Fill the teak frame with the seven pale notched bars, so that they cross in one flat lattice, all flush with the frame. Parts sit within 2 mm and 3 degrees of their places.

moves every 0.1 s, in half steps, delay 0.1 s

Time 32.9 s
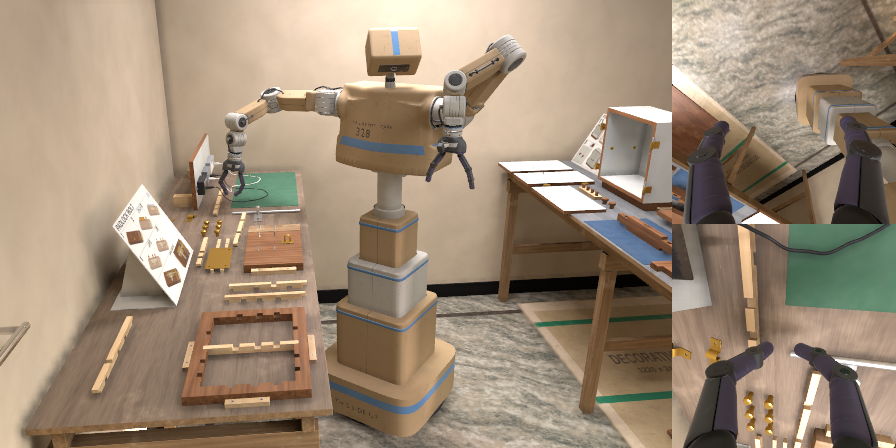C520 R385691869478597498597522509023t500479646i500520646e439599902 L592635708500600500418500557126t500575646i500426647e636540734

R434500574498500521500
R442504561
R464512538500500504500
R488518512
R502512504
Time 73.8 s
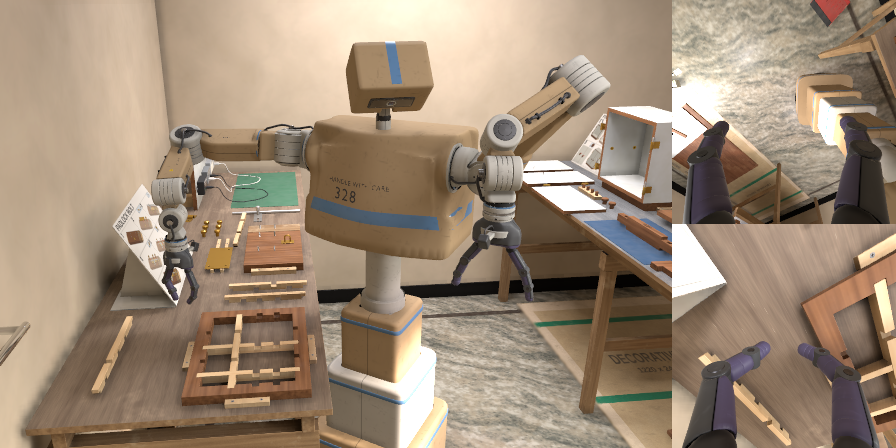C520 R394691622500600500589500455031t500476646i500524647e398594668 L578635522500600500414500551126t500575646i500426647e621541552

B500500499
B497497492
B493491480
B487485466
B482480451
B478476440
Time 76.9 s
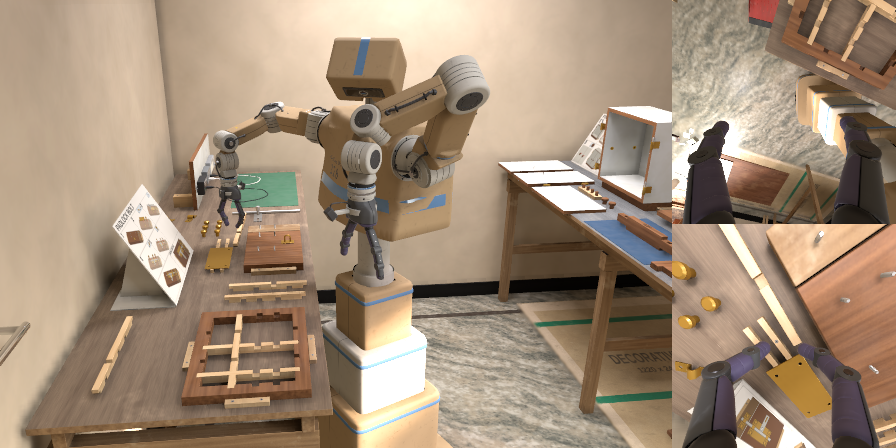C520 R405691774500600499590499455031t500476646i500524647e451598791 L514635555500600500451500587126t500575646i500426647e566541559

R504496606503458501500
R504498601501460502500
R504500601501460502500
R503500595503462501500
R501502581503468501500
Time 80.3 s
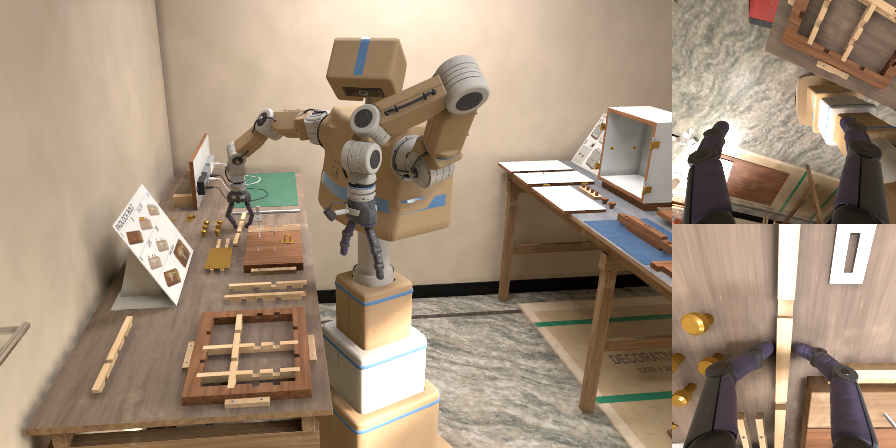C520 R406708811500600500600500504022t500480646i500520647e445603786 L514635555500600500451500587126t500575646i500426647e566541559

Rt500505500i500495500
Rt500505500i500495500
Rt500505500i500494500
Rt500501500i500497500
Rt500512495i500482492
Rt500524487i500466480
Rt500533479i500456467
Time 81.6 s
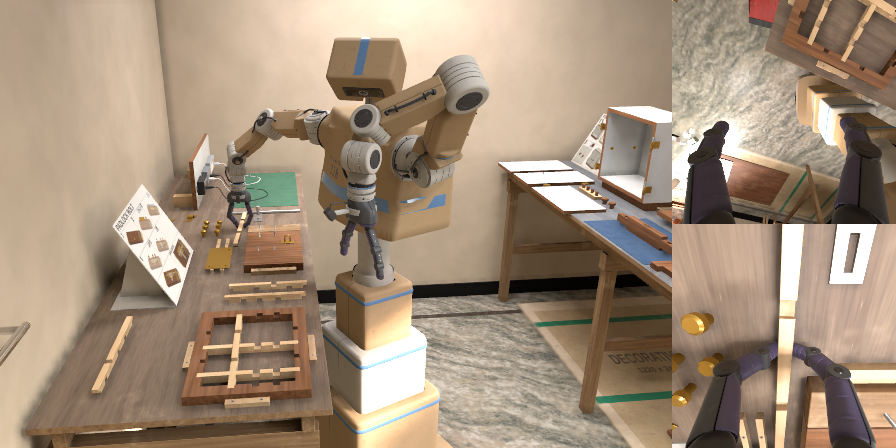C520 R406708811500600500600500504009t500488645i500513646e445603786 L514635555500600500451500587126t500575646i500426647e566541559

R504466498
R502442495
R505422482
R513424450
R517438420499502498500
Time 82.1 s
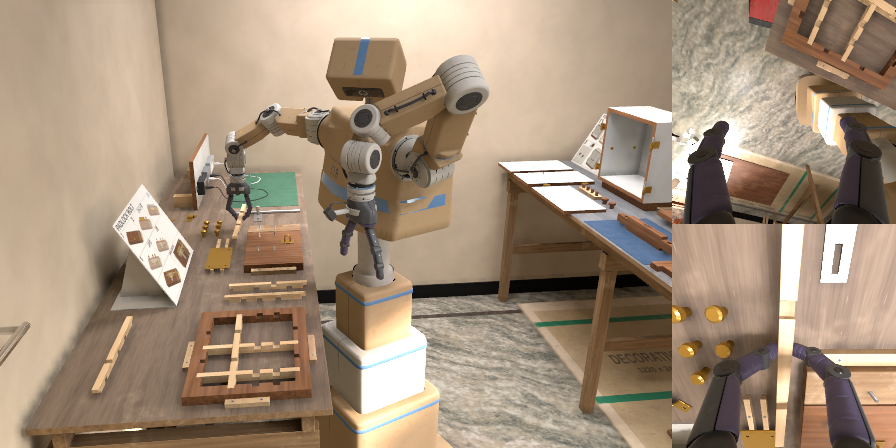C520 R406696809499600500600501504008t500488645i500513646e453598793 L514635555500600500451500587126t500575646i500426647e566541559

R516460400
R517478391500502500500
R517490387
R518496389497504499500
R518498389
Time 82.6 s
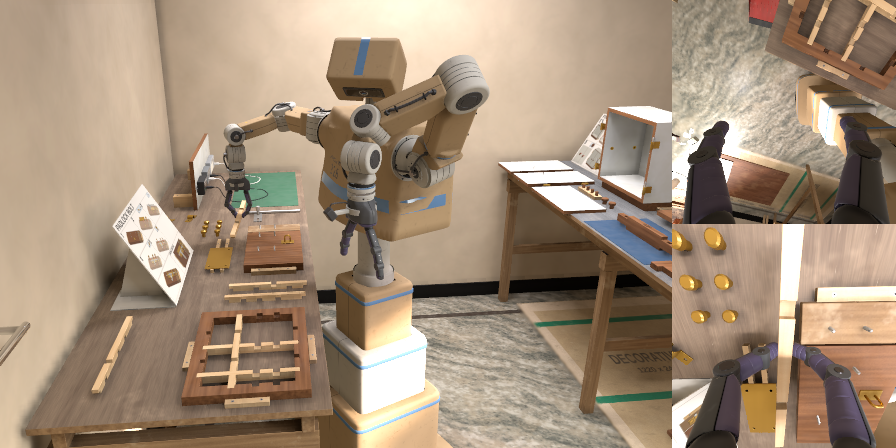C520 R410689782499600501600501502008t500488645i500513646e457598795 L514635555500600500451500587126t500575646i500426647e566541559

R519496386497504499500
R520496388
R519498391499502498500
R520498388499502498500
R518496389497502499500
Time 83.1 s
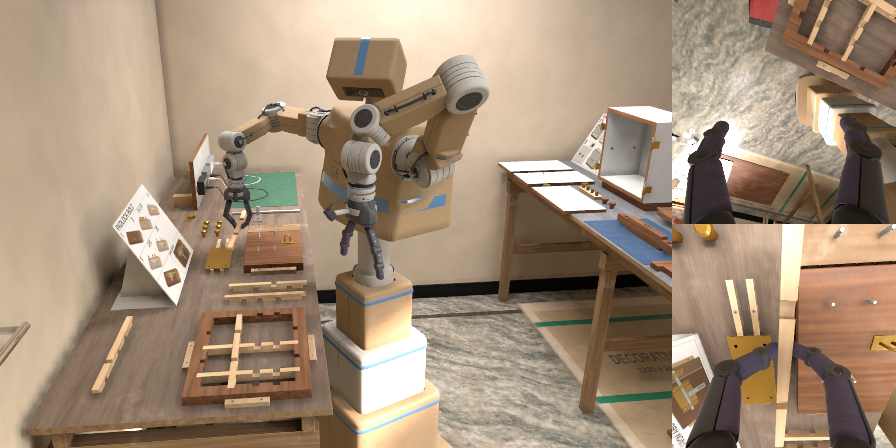C520 R414689752499600501600501500008t500488645i500513646e444597786 L514635555500600500451500587126t500575646i500426647e566540560

R517496398497502499500
R516496409
R512496433498502501500
R509498461
R507498481
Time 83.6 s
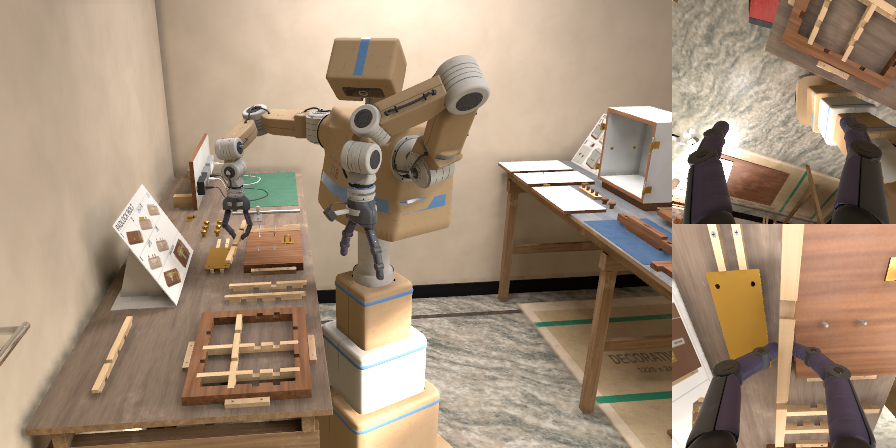C520 R417689729499600500600501498008t500488645i500513646e433597774 L514635555500600500451500587126t500575646i500426647e566540560

L503498501
R502496499
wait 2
Rt500530482i500456468
R501498502
hold
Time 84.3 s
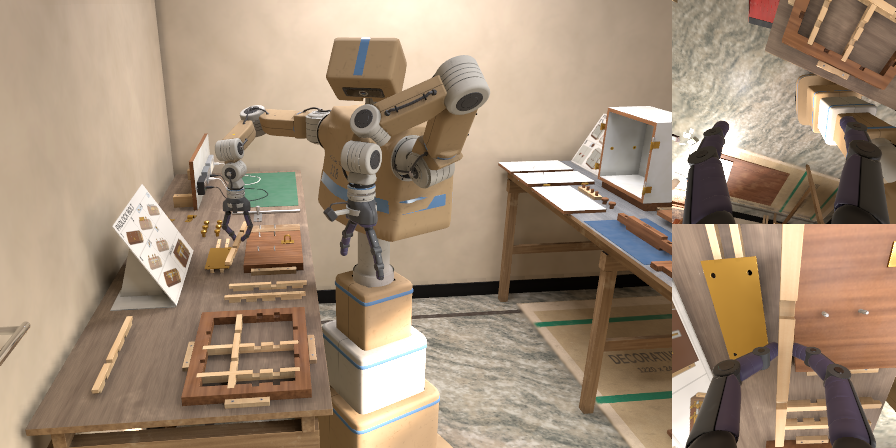C520 R417689728499600500600501498008t500488645i500513646e432597774 L514635555500600500451500587126t500575646i500426647e566541559

hold
hold
B499503501
B499513508
B498527517
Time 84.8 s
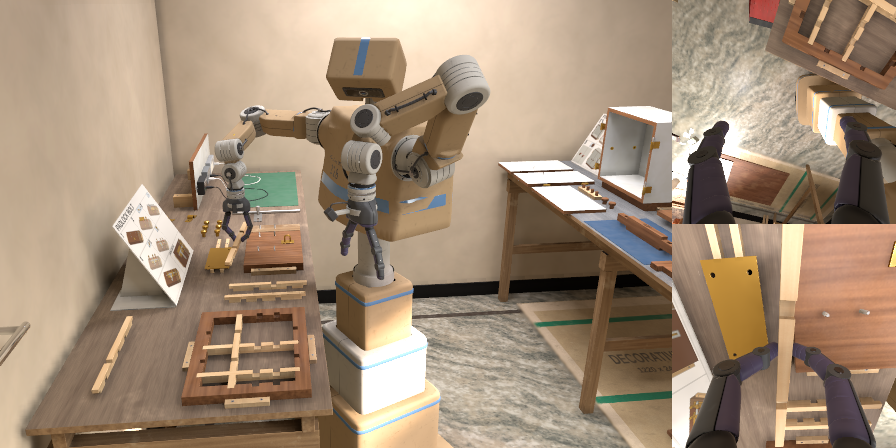C520 R418689726500600499600500499008t500488645i500513646e433597771 L516635554500600500450500586126t500575646i500426647e569541558

B497540525
R506492493 B496551532
B495556536
B495557536
B496551533
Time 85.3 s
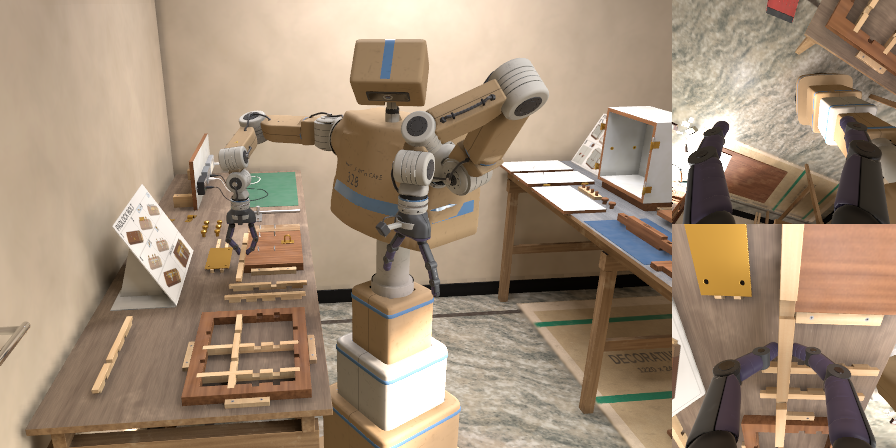C520 R428688690499600500599501510008t500488645i500513646e437597738 L546635530500600500440500580126t500575646i500426647e597541542

B497543528
B498532520
B498518511
hold
hold
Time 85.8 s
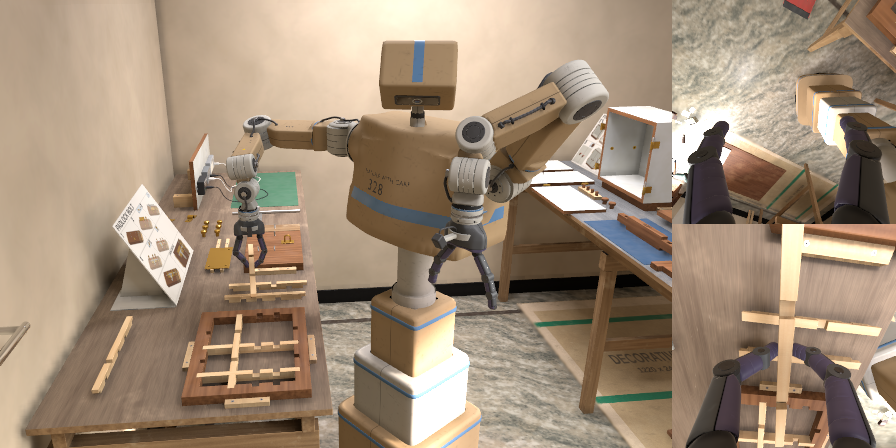C520 R435688673499600500599501516008t500488645i500513646e441597721 L563635520500600500435500576126t500575646i500426647e612540535

hold
hold
R505496496500500500500
R504496498
hold
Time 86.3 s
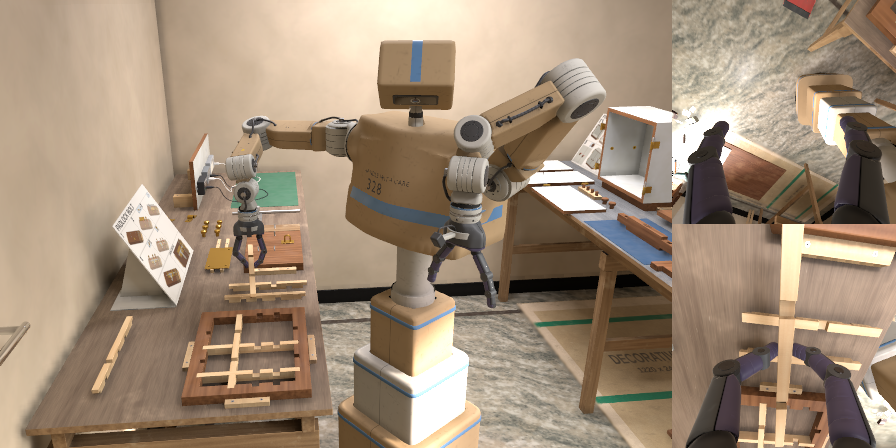C520 R435689673500600500599500516008t500488645i500513646e441597721 L563635521500600500435500576126t500575646i500426647e612541535

hold
hold
hold
R506496489
R511496475
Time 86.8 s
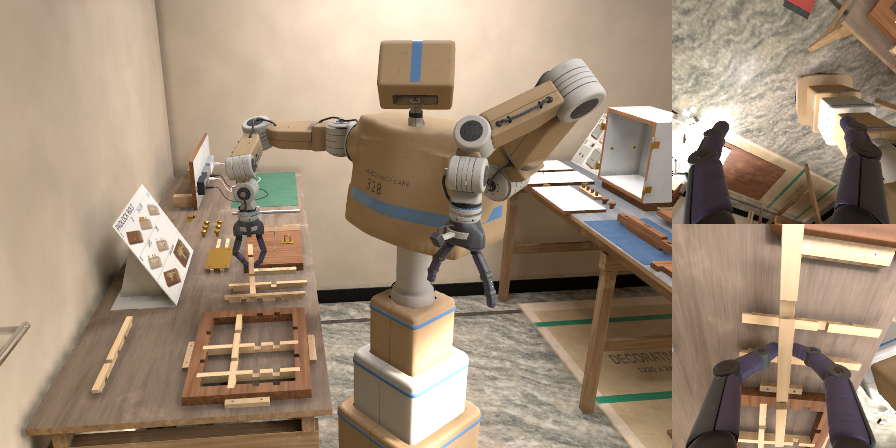C520 R435689672500600500599500516008t500488645i500513646e441597720 L562635521500600500435500576126t500575646i500426647e612541535

R518498452500502500500
R524498432
R532498415500502500500e471494408
R536496405e475490391
R534496401498502501500e484490391
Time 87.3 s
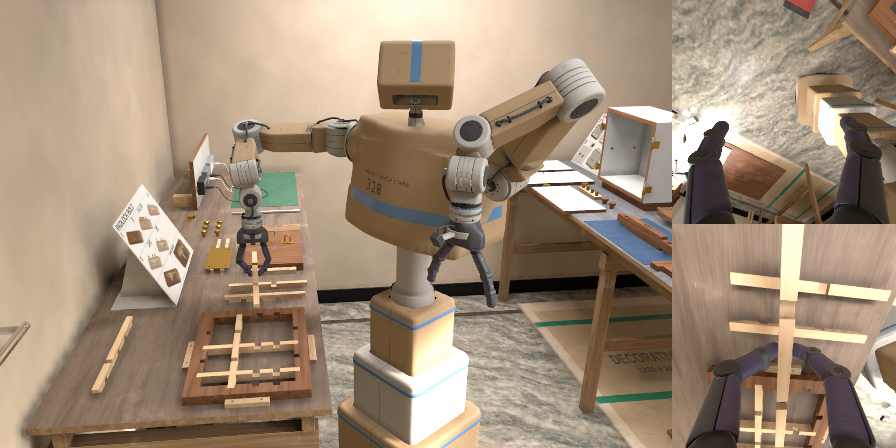C520 R441689654500600500599500514008t500488645i500513646e435597701 L562635521500600500435500576126t500575646i500426647e612541535

R536496400498504501500e492486385
R535496403e501488385
R533496404500502500500
R534496401498502501500
R535498403498502501500
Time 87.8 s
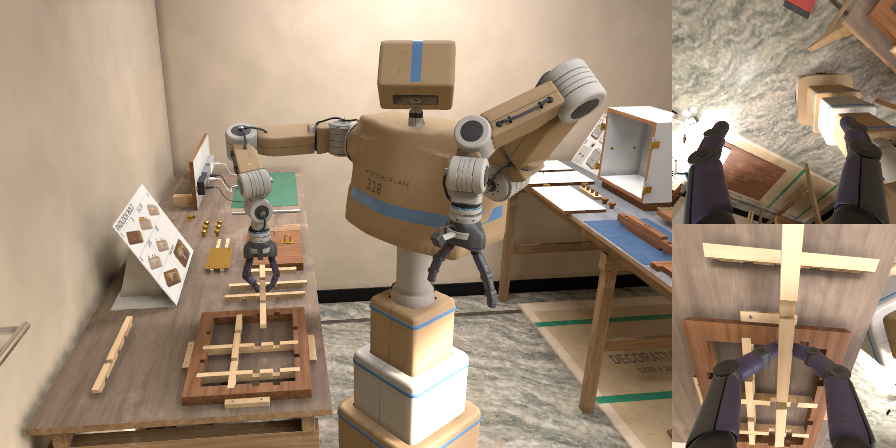C520 R450689626499600500599501512008t500488645i500513646e436595671 L562635521500600500435500576126t500575646i500426647e612540535

R533498404498502501500
R533500404498504501500
R534506406
R533516408498502501500
R526532427i500455467
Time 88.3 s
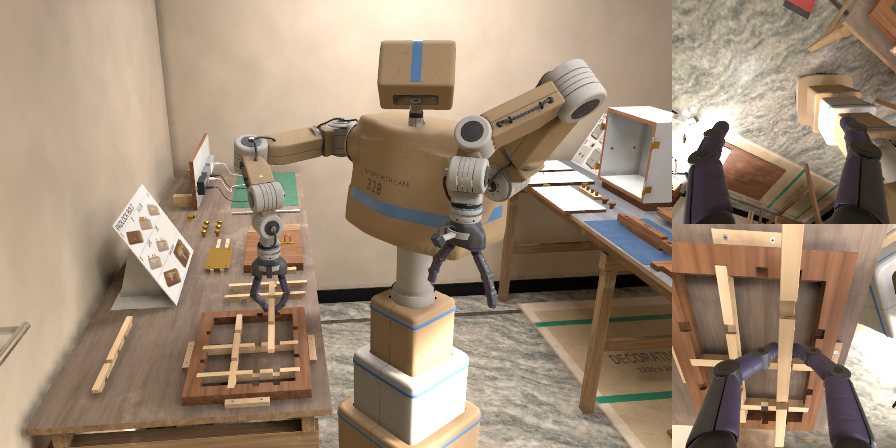C520 R459691600499600500600501509008t500488645i500513646e447599647 L563635521500600500435500576126t500575646i500426647e612540535

R520546447499502503500
R508542474
R500528496
R498516505
hold
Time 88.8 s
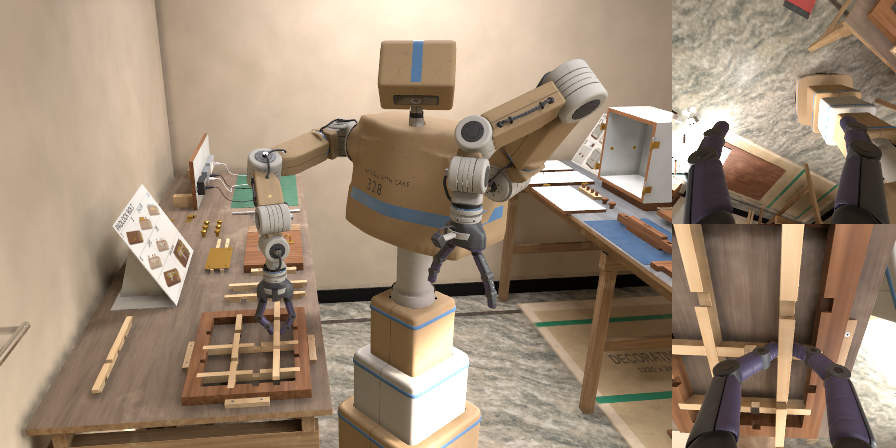C520 R461700593498600500600502509008t500488645i500513646e454605639 L563635521500600500435500576126t500575646i500426647e612540535

hold
hold
R499502503495500498500
R498508505492498497500
R499512507
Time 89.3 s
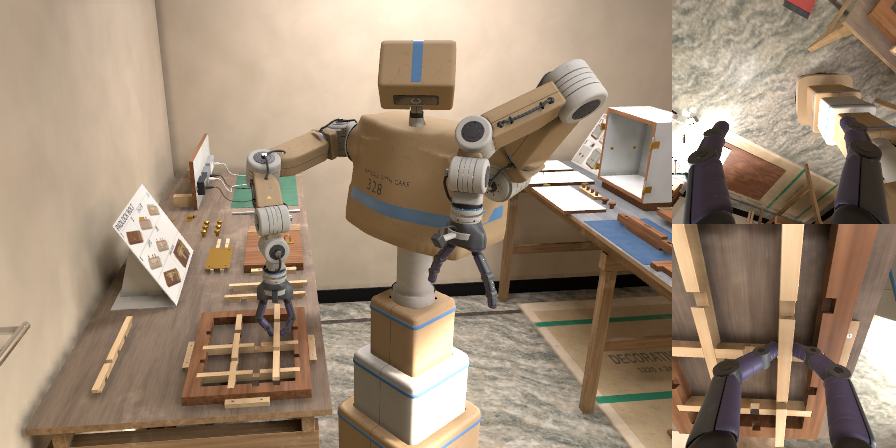C520 R461702593499600497600501509008t500488645i500513646e452606641 L563635521500600500435500576126t500575646i500426647e612540535

R500512504
R501510502
R498506501
R498504501
R499504503
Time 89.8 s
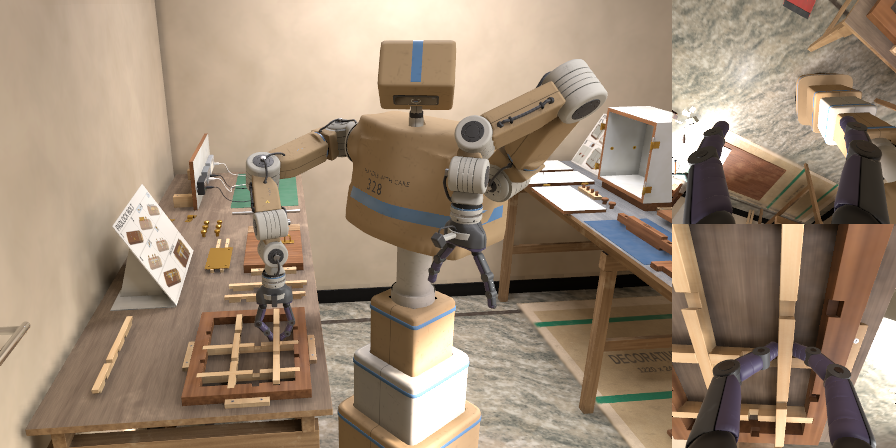C520 R460705592499600497600501509008t500488645i500513646e453608641 L563635521500600500435500576126t500575646i500426647e613540535

R500502504
R501500506
R503500507
R504500505
R503500501
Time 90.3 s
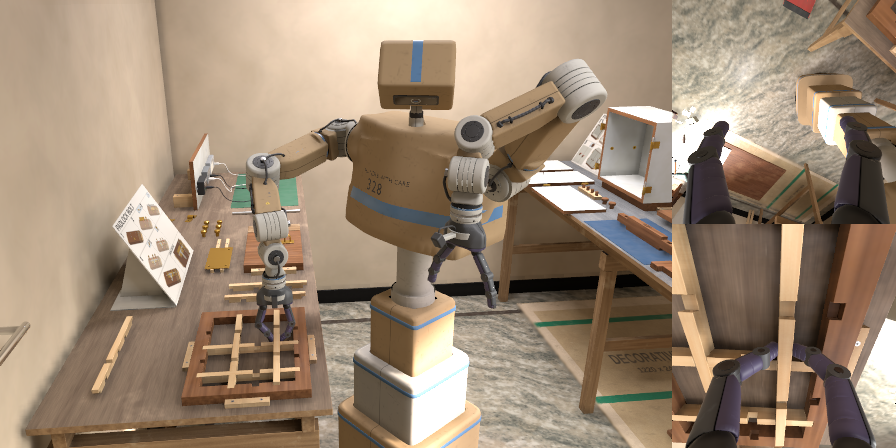C520 R461705593499600497600501509008t500488645i500513646e453608641 L563635521500600500435500576126t500575646i500426647e612540535

R502500499
R502500499499500498500
R500502500500500496500
R498502501500500496500
R498500501500500496500
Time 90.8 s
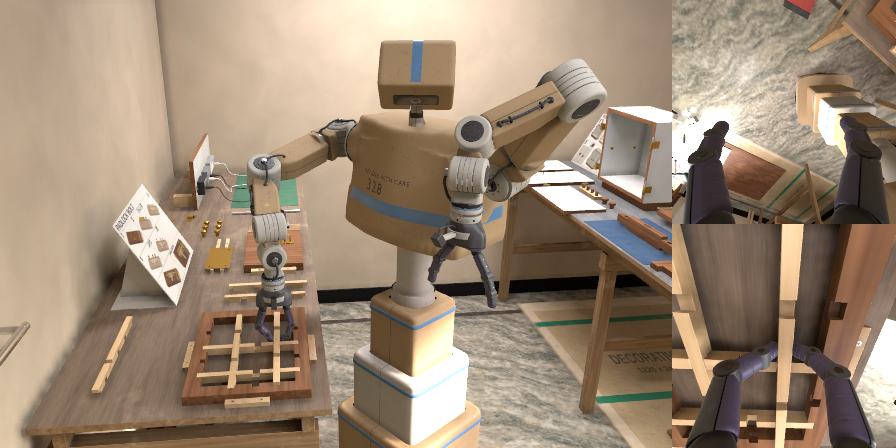C520 R461707593501600497600499509008t500488645i500513646e453609641 L563635521500600500435500576126t500575646i500426647e612541535

R499500503498500496500
R500502504
R502502504499500498500
R501502502
hold
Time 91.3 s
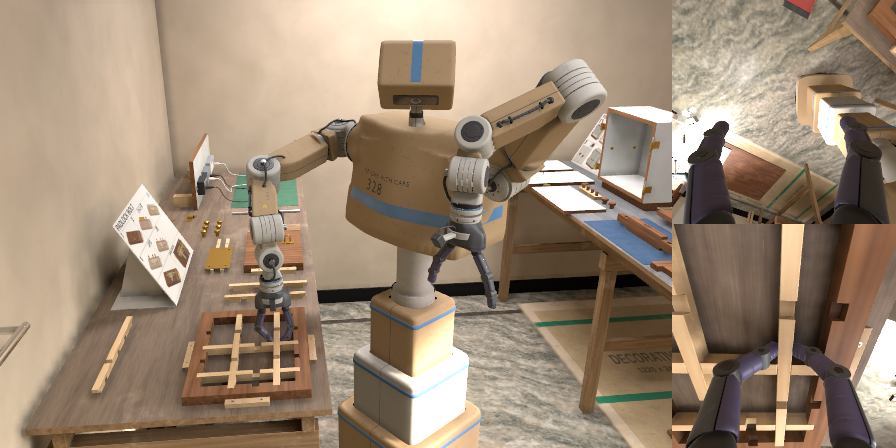C520 R461708593504600497599496509008t500488645i500513646e453610641 L563635521500600500435500576126t500575646i500426647e612540535

Rt500529483
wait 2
Rt500516493i500474487
Rt500501500i500499500
R499496503t500498500i500502500
Rt500496500i500503500
hold
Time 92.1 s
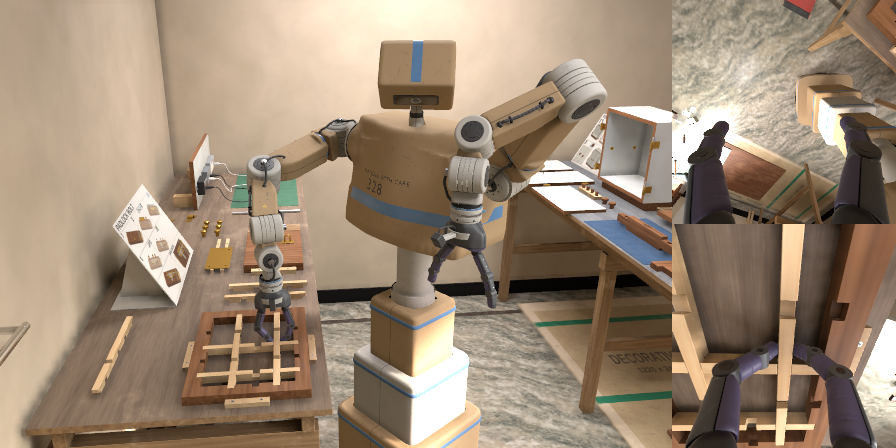C520 R461707593504600497600497509014t500485645i500516647e453610641 L563635521500600500435500576126t500575646i500426647e612540535

R502498504
R502496504t500495500i500505500
R502484504t500493500i500507500
R500468504i500506500
R498446516500492500500t500496500e482458513
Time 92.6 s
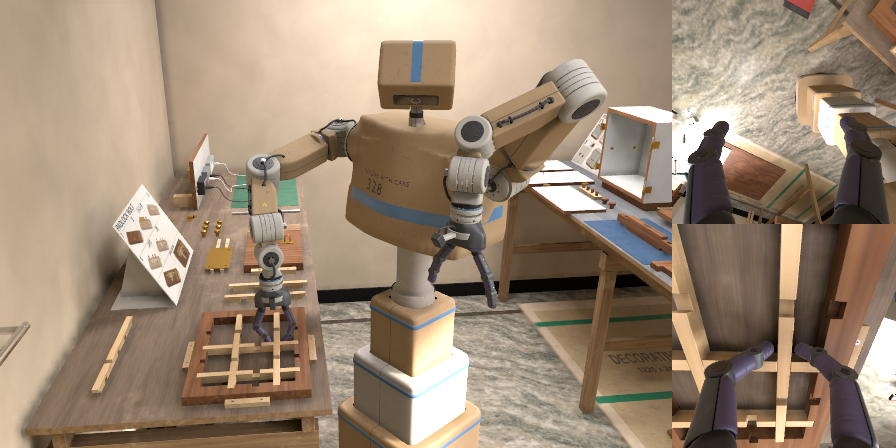C520 R461704593504600497600497509028t500478646i500523647e452608642 L563635521500600500435500576126t500575646i500426647e612540535

R496430535500484500500
R490436566503468501500
R485454592503452501500
R483474609502444499500
R481488614502442499500
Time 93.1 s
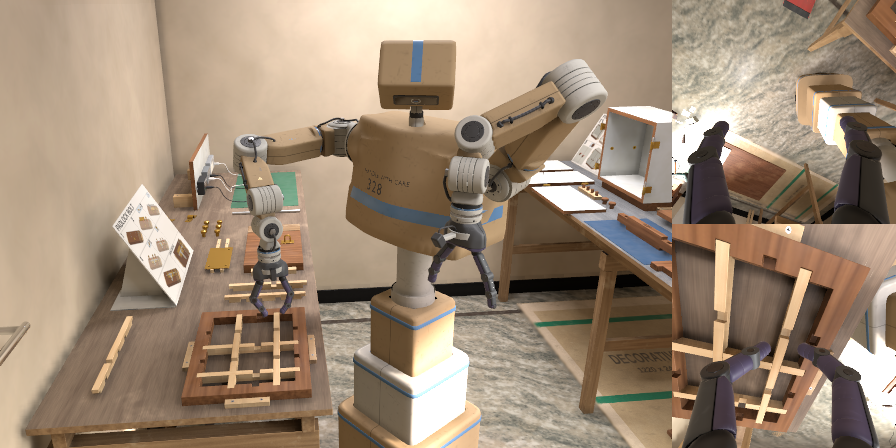C520 R458691610503600498591498541031t500476646i500524647e441596657 L563635521500600500435500576126t500575646i500426647e612540535

R480494616503440501500
R483498613503440501500
R483498613503440501500e480486588
R483498613501442502500e486484594
R482498616501440502500
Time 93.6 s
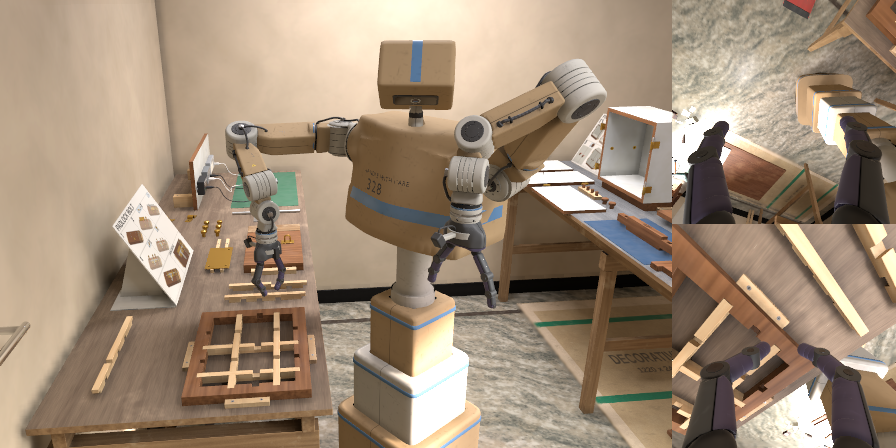C520 R453691641501600500556499583031t500476646i500524647e434592682 L563635521500600500435500576126t500575646i500426647e613541535

R482498611501442502500
R484498610500442500500
R483500609500442500500e521514624
R484502606501444502500e532516619
R487504592501452502500e538512599
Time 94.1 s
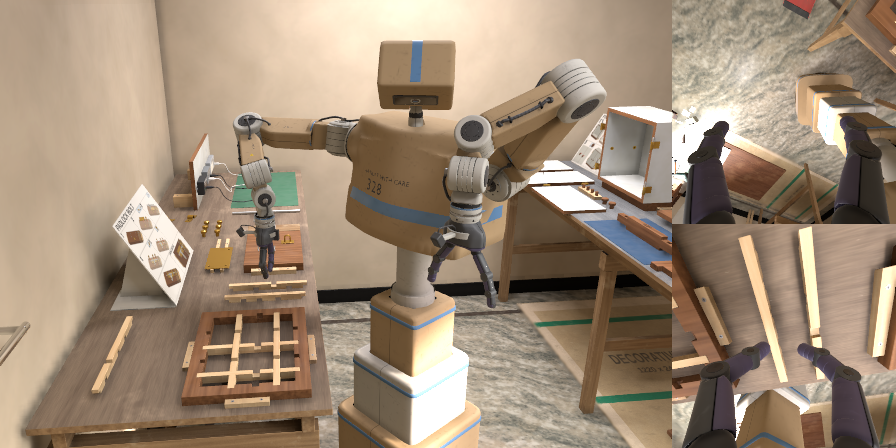C520 R448691670500600500506500600031t500476646i500524647e438594715 L562635521500600500435500576126t500575646i500426647e612541535

R492512556501470502500e526514557
R497518523501486502500e509514520
R499512507e502510499
hold
hold
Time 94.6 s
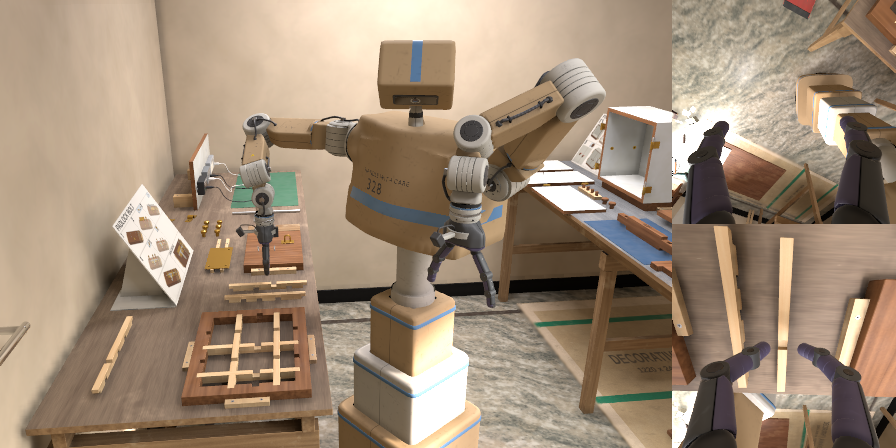C520 R447694678500600500492500600031t500476646i500524647e442596723 L562635521500600500435500576126t500575646i500426647e612541535

R503496501500500500500
hold
R502498499
R502506499
R503516501499500498500
R503528501
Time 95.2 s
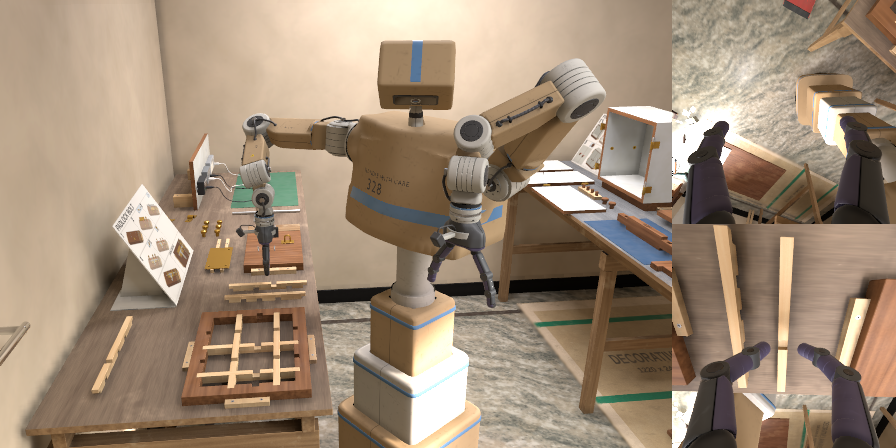C520 R447695677500600500492500600031t500476646i500524647e442597722 L562635521500600500435500576126t500575646i500426647e612541535

R503540501500500500500e495522489
R503542501e496528486
R503538501
R502528499
R502518499
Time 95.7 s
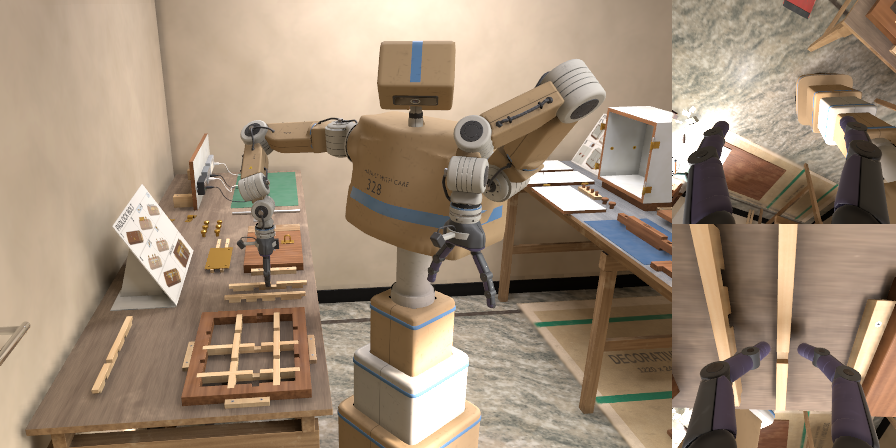C520 R447706678501600500492500600031t500476646i500524647e441603719 L562635521500600500435500576126t500575646i500426647e612541535

R503508501
hold
hold
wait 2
R502498499
hold
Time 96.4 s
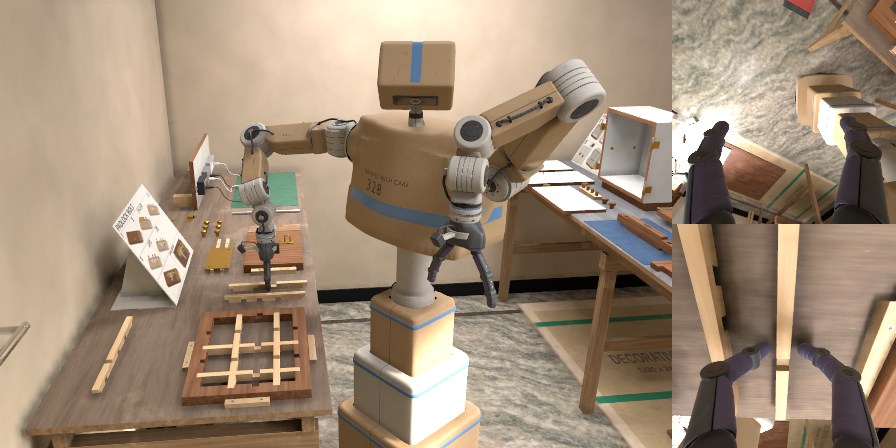C520 R447708677500600500492500600031t500476645i500524647e441603719 L562635521500600500435500576126t500575646i500426647e612541535

R502498499
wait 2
Rt500504501i500495500
hold
Rt500504500i500495500
Rt500506500i500495500
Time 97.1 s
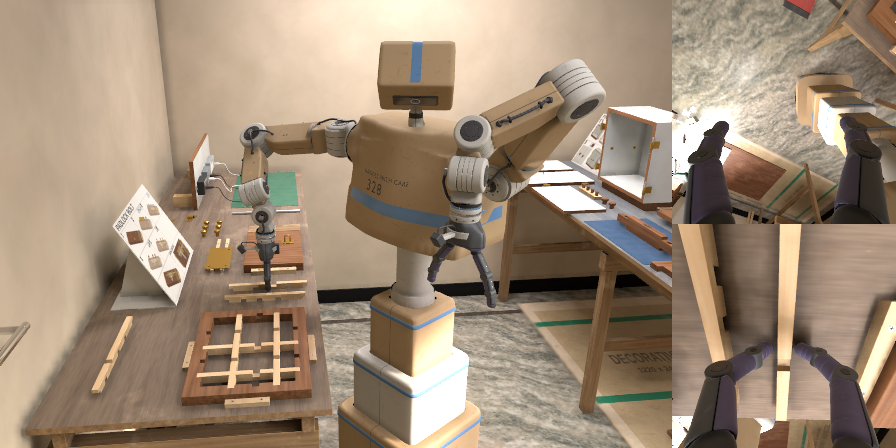C520 R447708677500600500492500600023t500480646i500519647e441603719 L562635521500600500435500576126t500575646i500426647e612541535

Rt500506500i500495500
Rt500505500i500495500
Rt500505500i500495500
Rt500501500i500499500
Rt500513494i500481491
Rt500524486i500465479
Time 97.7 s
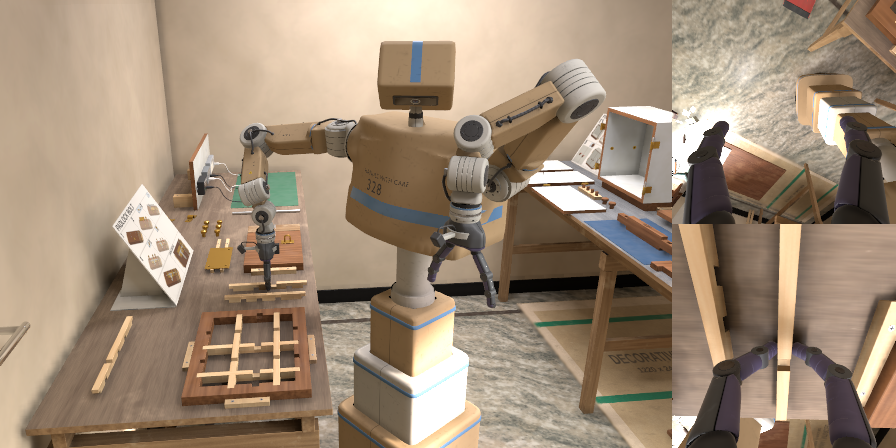C520 R447708677500600500492500600012t500486646i500515647e441603719 L562635521500600500435500576126t500575646i500426647e612541535

Rt500532480i500456468
Rt500530481i500457469
Ri500456469
Rt500529482
hold
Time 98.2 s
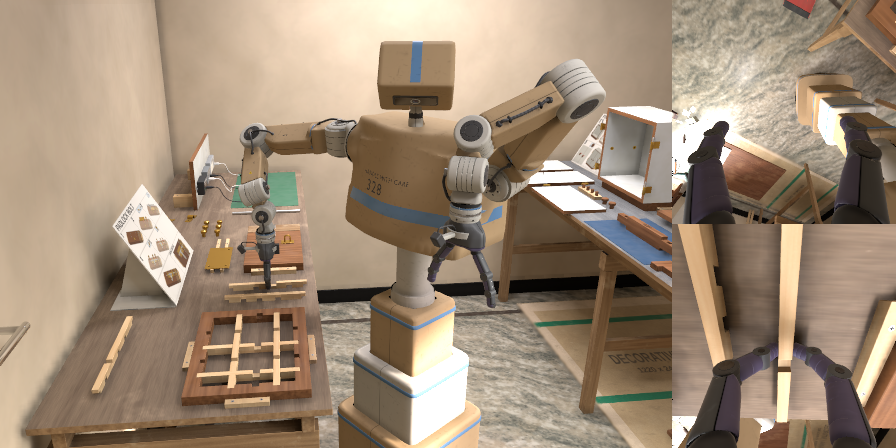C520 R447708677500600500492500600009t500488645i500514646e441603719 L562635521500600500435500576126t500575646i500426647e612541535

R501494502
R501486502
R502472499
R502446495
R502426486
R501426458
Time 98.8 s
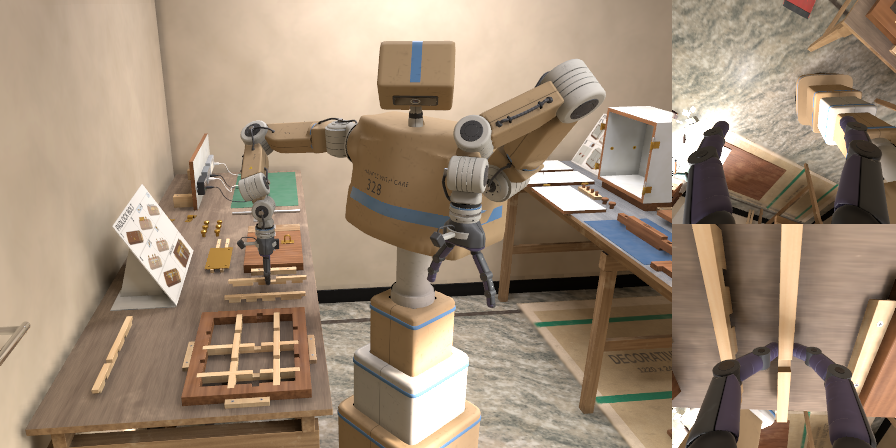C520 R447700676500600500492500600009t500488645i500514646e441599721 L562635521500600500435500576126t500575646i500426647e612541535

R499438426
R498458402
R498478393
R499490395e480490388
R500494393498500501500e488492391 Le497498497
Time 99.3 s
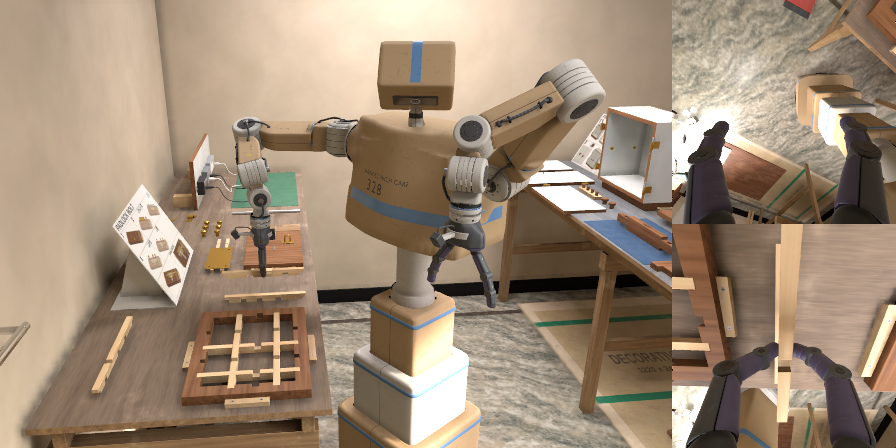C520 R446689654500600500492500600009t500488645i500514646e434595697 L562635521500600500435500576126t500575646i500426647e612540535

R501496394e496496394
R499498395
R496496394
R498498393
R499506395
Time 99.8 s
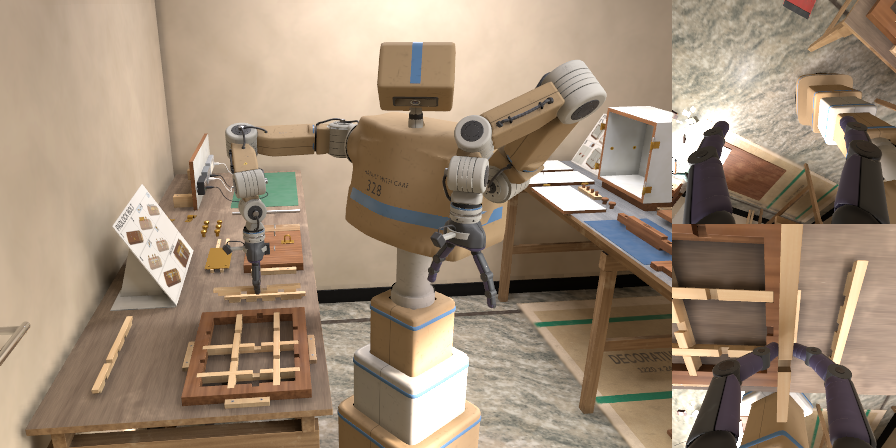C520 R445689626500600500492500600009t500488645i500514646e436595670 L562635521500600500435500576126t500575646i500426647e613541536

R498514398496500502500
R498530418
R499546439
R498542470
R498530496
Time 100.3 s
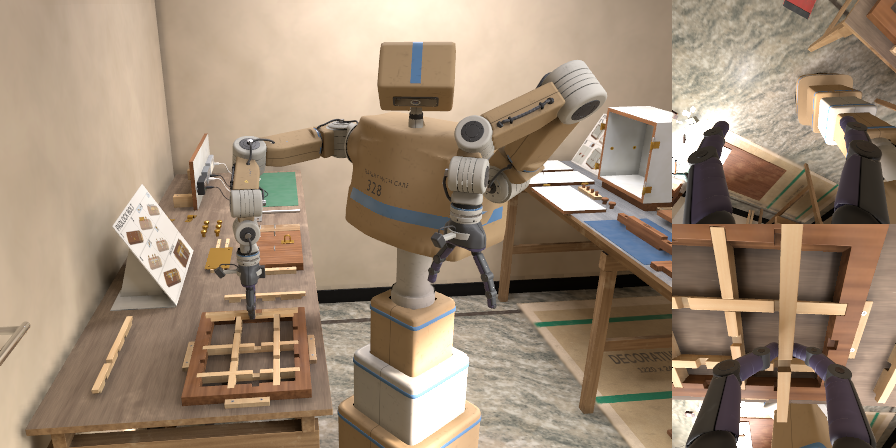C520 R444697603501600499492501600009t500488645i500514646e444602651 L563635521500600500435500576126t500575646i500426647e613541536

R500516504
hold
R500500504
hold
hold
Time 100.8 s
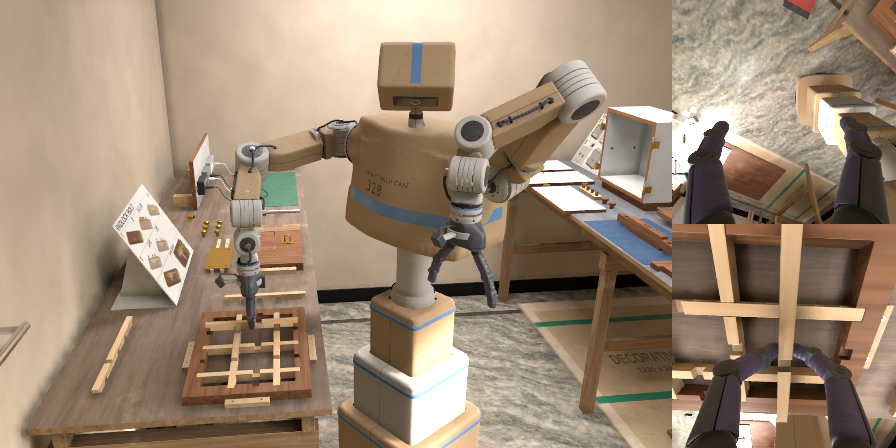C520 R444700603500600499492501600009t500488645i500514646e444603651 L563635521500600500435500576126t500575646i500426647e613541536

hold
hold
R500496504
hold
R500498504t500528483i500456468
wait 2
R501504502
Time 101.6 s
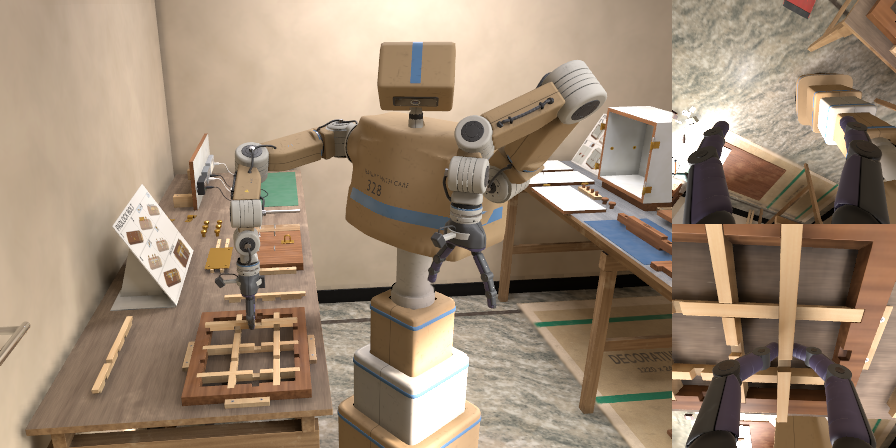C520 R444700603500600499492501600009t500488645i500514646e444603651 L563635521500600500435500576126t500575646i500426647e613541536

R501510502502498499500
R499514503
R499512503
R502508504
R503508503
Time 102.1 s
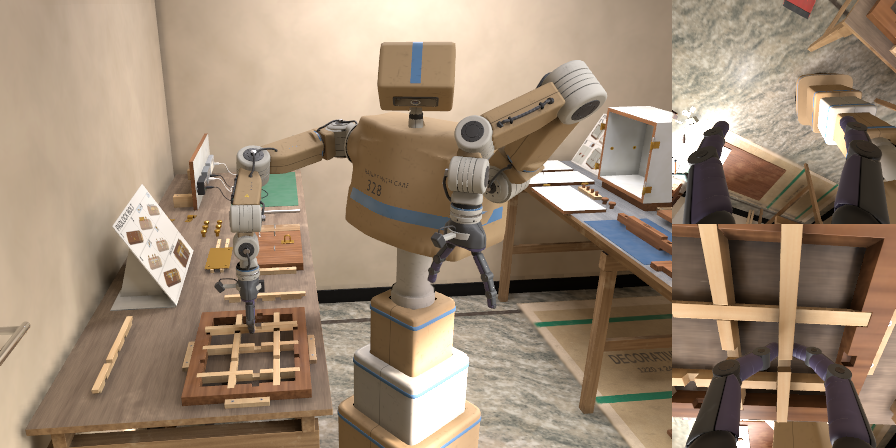C520 R444704603500600500491500600009t500488645i500514646e445606650 L563635521500600500435500576126t500575646i500426647e613541536

R503506501
R500504500
hold
R497500503
hold
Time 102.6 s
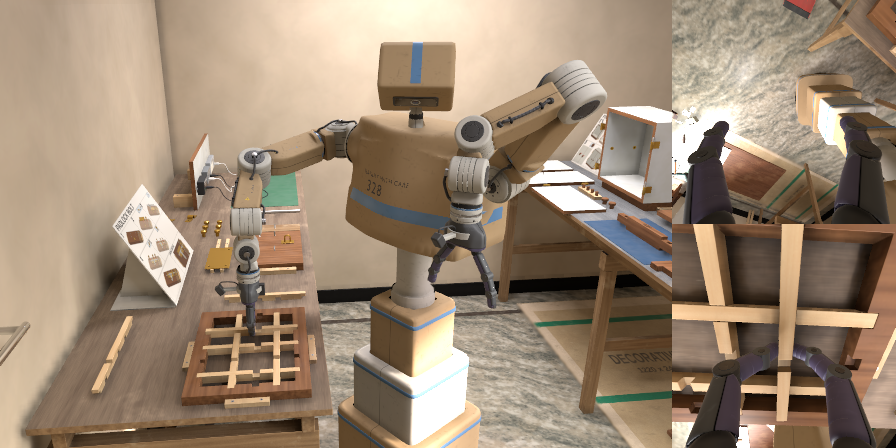C520 R444705603500600500491500600009t500488645i500514646e446607649 L563635521500600500435500576126t500575646i500426647e613541536

R499500507
R501500506
R502500505
R504502505503500501500
R505502502
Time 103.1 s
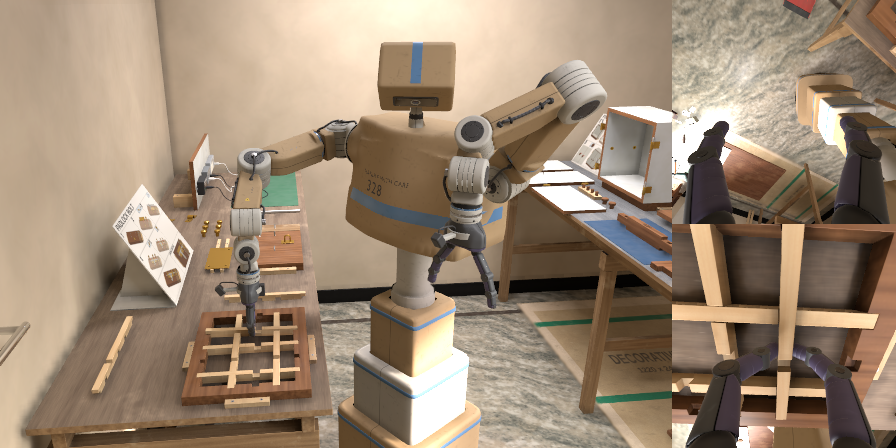C520 R444706603500600500491500600009t500488645i500514646e446607649 L563635521500600500435500576126t500575646i500426647e613541536

R504502500504500500500
R502502499504500500500
R501500502
R499500503502500499500
R500502504
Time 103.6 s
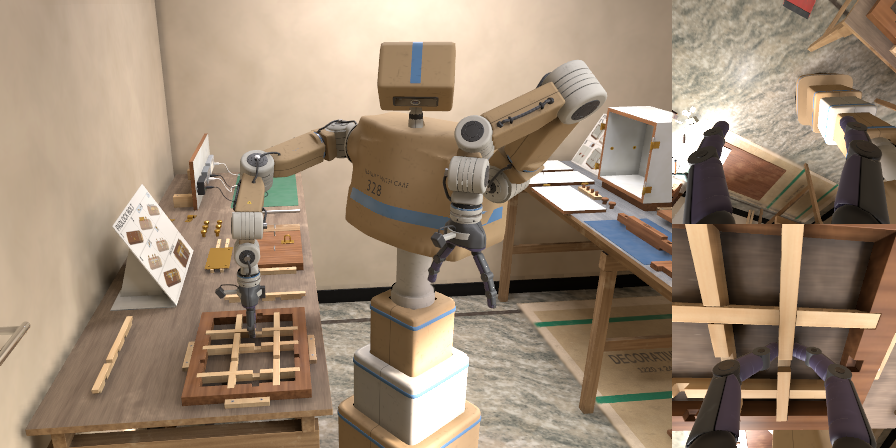C520 R444707603500600503491497600009t500488645i500514646e448608646 L563635521500600500435500576126t500575646i500426647e613541536

R502504504
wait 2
Rt500522489i500464478
R502498504t500508497i500486495
Rt500499500i500501500
Rt500497500i500503500
hold
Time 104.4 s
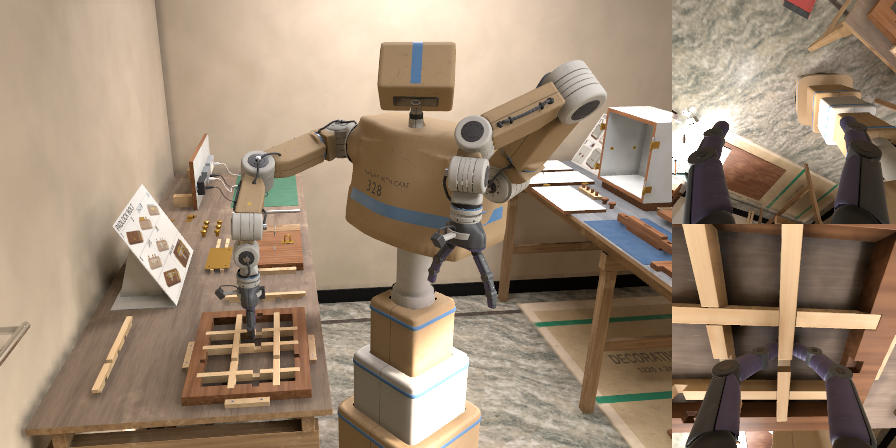C520 R444707603500600504491496600013t500486645i500516646e449608646 L563635521500600500435500576126t500575646i500426647e613541536

hold
R502490504t500495500i500505500
R502478504t500492500i500506500
R501462502t500492501
R499448503i500504501
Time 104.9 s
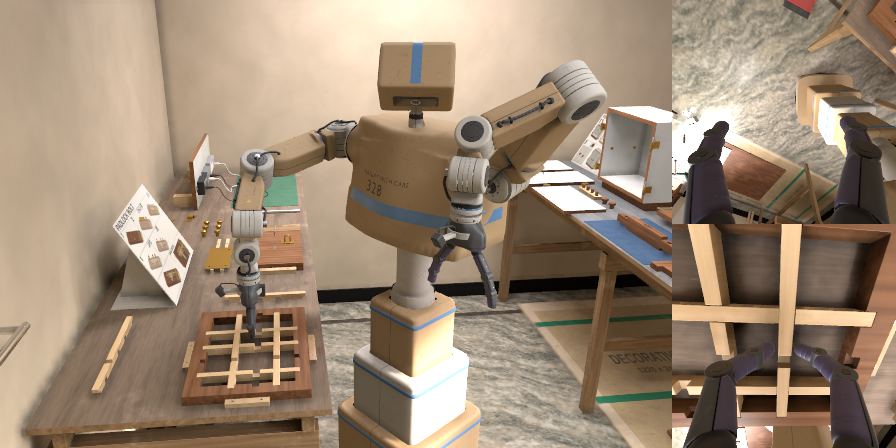C520 R444704603500600503491497600027t500478645i500522646e447606647 L563635521500600500435500576126t500575646i500426647e613541536

R500440504496500500500
R502442504494500501500i500501500
R500454504496500500500t500499500
R500470504
R502486504
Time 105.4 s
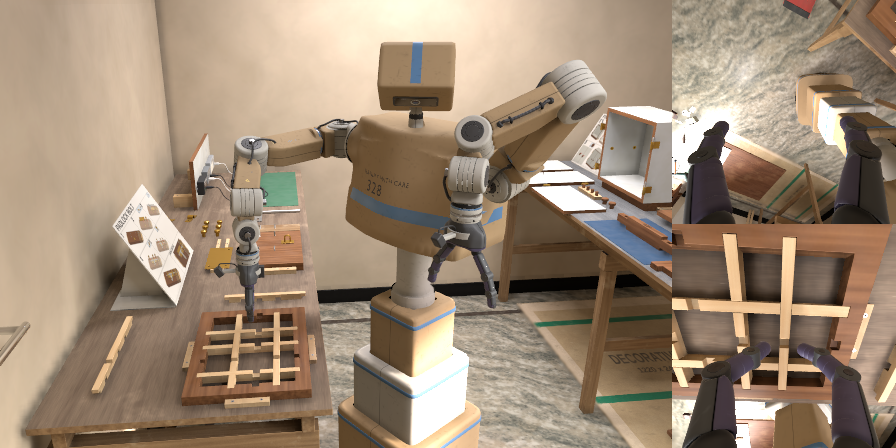C520 R444691603499600500491500600031t500476646i500523646e444598651 L563635521500600500435500576126t500575646i500426647e613541536

hold
hold
hold
B502500503
B506499514
B513497528
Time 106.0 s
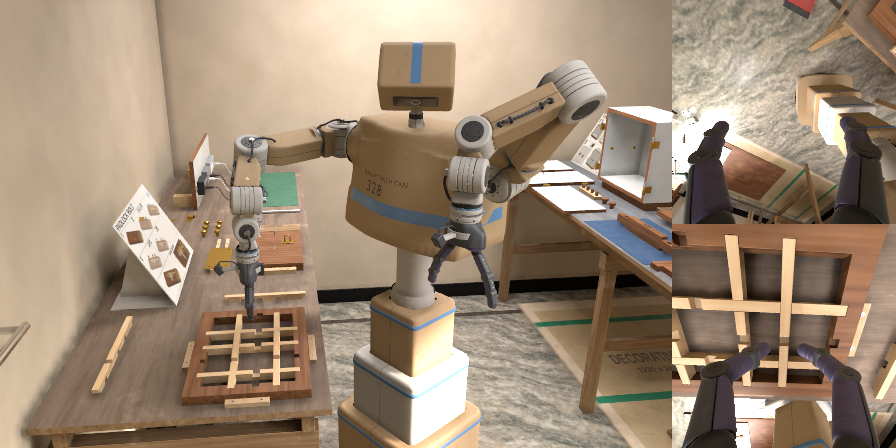C520 R444691602500600500490500600031t500475646i500524646e443598649 L563635521500600500435500576126t500575646i500426647e613541536

B520496542
B526496554
B531496565
B534495571
B535495573
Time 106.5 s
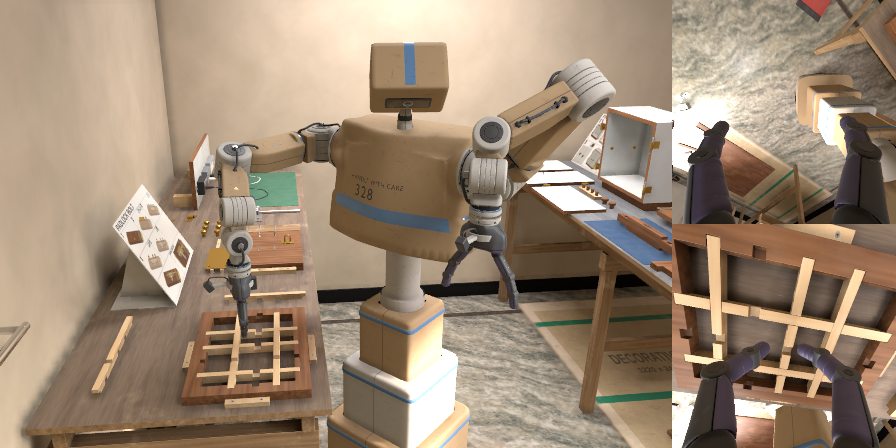C520 R442691574500600500472500596031t500475646i500524646e431598617 L574635516500600500422500562126t500575646i500426647e621541542

R502496504 B535495572
B533495569
B530495563
B525496552
B518497538
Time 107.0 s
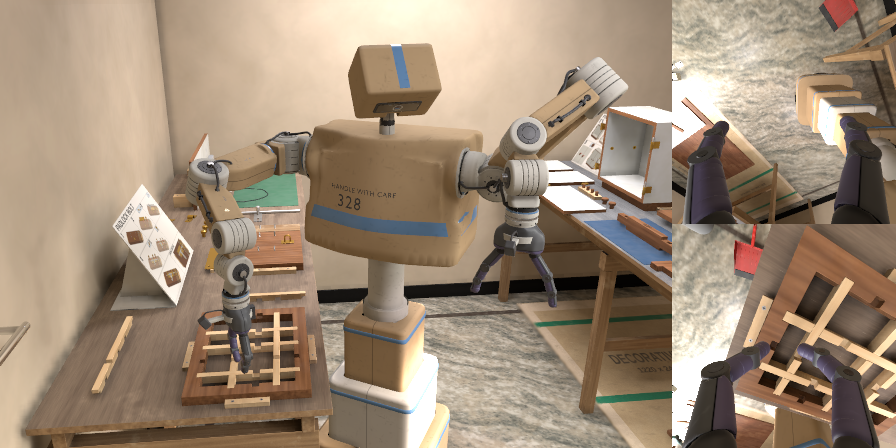C520 R447691537500600500449499586031t500475646i500524646e426598578 L590635515500600500409500541126t500575646i500426647e629541551

B511498524
B505499511
hold
hold
hold
